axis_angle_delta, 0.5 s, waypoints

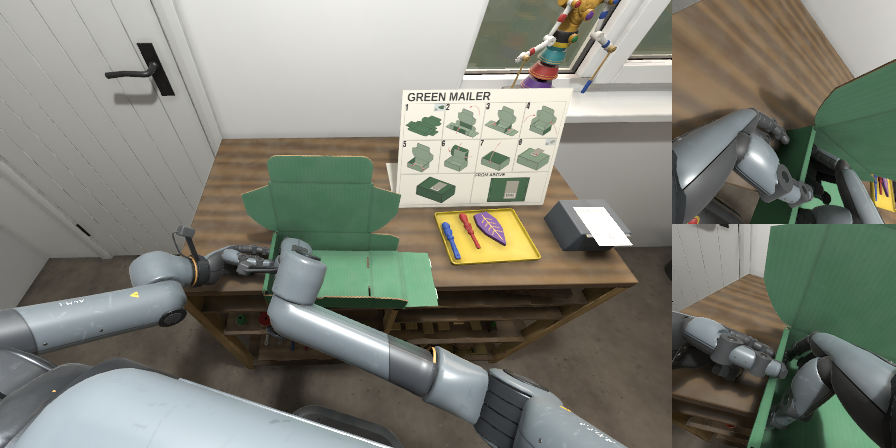R 412 227 806, -7 35 -93, 99 12 -3, 50, tips 15 0 125, 27 90 127, 6 44 72, -13 41 64. L 417 263 822, 29 -92 -26, -66 -39 65, 46, tips 26 1 123, 27 -81 125, 6 -44 72, -13 -40 64. Base. Head 15 52. Camera 121 19 1404, 60 16 -79, 26 -97 0

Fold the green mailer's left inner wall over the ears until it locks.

right position: -0.1 -2.1 0.2; rotation: 0.15 0.76 0.63 1.4; gripper: 6.4; thumb: 0.2 -0.9 -0.2; index: 0.1 1.1 -0.2; middle: 0.0 0.0 0.3; ring: 0.0 0.0 0.2
left position: -0.6 -0.2 -0.4; rotation: 0.49 -0.59 0.65 5.4; gripper: 3.6; thumb: -1.1 -0.7 0.1; index: 0.1 -0.7 0.0; middle: 0.0 0.0 0.3; ring: 0.0 0.0 0.2
base: 0.0 0.0 0.0
